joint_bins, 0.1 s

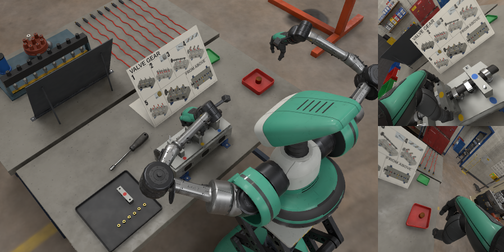R joints 112 87 -78 114 -103 86 -140, 472 -399 250, 0 0 -100, 97 -25 0, 23, tips 15 21 125, 15 73 125, 6 44 74, -10 40 66, -21 39 59. L joints 123 48 -101 128 71 -82 85, 454 94 172, 0 0 -100, -100 -6 0, 55, tips 15 0 125, 15 -96 127, 7 -45 63, -10 -43 56, -22 -42 51. Torso joints 226. Base. Camera -263 698 1404, 47 -38 -80, -65 -76 -2

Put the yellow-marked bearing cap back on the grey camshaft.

128 128 128 128 128 128 128 60 128 128 128 128 128 128 128 128 128 128 128 128 128 128 128 126 128 127 129 126 129 129 106 128 128 128 128 128 128 128 128 128 128 128 128 128 128 128 128 128 128 128
